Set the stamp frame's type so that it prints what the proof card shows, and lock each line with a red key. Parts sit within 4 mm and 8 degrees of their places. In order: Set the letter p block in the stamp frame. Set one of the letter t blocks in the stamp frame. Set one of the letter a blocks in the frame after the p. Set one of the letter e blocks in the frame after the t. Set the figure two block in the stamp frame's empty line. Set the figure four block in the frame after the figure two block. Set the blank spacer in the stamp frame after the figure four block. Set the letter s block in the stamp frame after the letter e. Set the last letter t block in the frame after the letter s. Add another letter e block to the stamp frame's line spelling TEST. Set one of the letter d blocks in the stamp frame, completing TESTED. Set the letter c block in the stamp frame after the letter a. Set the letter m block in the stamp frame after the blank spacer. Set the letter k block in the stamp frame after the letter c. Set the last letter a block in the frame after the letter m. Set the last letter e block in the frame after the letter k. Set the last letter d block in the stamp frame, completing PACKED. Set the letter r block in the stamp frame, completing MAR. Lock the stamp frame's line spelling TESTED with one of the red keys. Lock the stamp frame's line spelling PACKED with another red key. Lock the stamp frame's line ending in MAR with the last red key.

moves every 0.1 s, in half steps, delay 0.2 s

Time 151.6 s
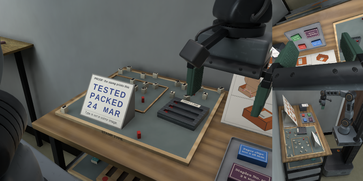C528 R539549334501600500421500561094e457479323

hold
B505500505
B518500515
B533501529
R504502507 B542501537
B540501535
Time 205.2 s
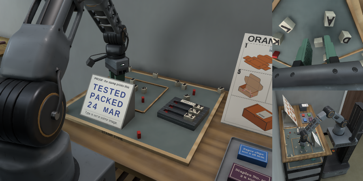C528 R485607463500600501447499585029e468507397

R500508500
R500502500
hold
R500498500500500500484
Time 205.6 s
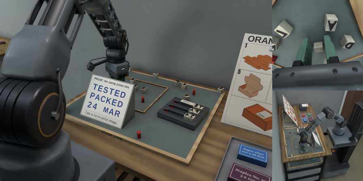C528 R485609463500600501447499585029e468508398

R500500500
hold
R500502500
hold
hold
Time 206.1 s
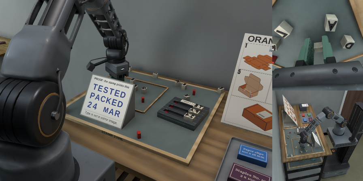C528 R485609463500600501447499585020e468508398

hold
R500500500500500500493
R500500500500500500504
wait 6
R500486500
R503468497500502500500
R513452488500508500500
R527448473499518501500
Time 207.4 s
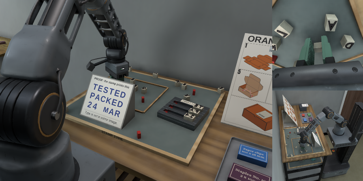C528 R485607463500600501447499585019e468506396

R550464450499532501500
R568484432500544500500
R581496422499552499500
R585498417499554499500
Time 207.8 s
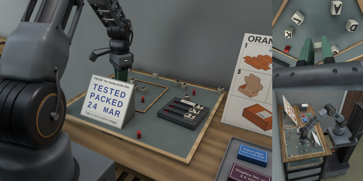C528 R493599455500600501463499593019e471499388

R584498414499554499500
R583498416499556499500
R583498416497556500500
R586498416500556500500
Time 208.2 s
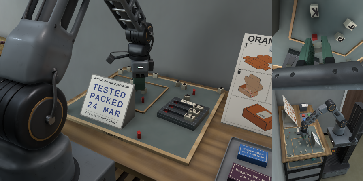C528 R511598437500600500503500600019e478495379

R584498417499554499500
R579500420499552499500
R566502435499542499500
R550506453499530499500
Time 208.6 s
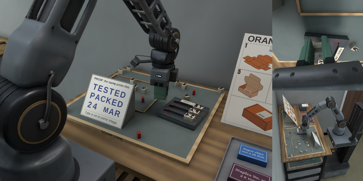C528 R529598419500600500543500590019e485493371

R527510476499516499500
R509512492500506500500
hold
R500502500500500500500
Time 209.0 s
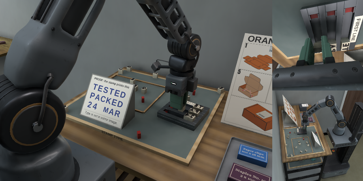C528 R537599410500600499559500580019e489494369

hold
hold
R499508501
R501516501
R503518500
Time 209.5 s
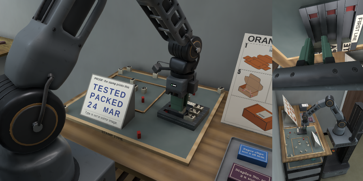C528 R537601410500600499560500580019e489494369

R503516500
R501514499
R501514499
R501514499
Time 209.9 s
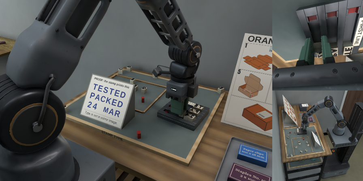C528 R538604410500600499560500580019e491496371

R501512499
hold
hold
R500500500500500500510
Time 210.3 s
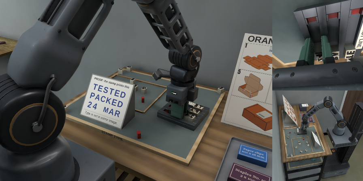C528 R538606410500600499560500580019e492497371

R500500500500500500505
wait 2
R500498500
R500480500
R497458500
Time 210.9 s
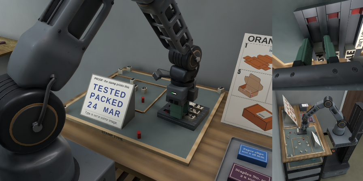C528 R538606410500600499560500580024e492497371

R487426502
R472406504500498500505
R438412509500496500500
R406432512500496500500
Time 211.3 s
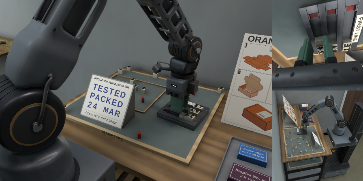C528 R536595410500600500559500580024e485490366

R386456516500496500500
R379474515499494501500
R375486517499494501500
R373490516499494501500
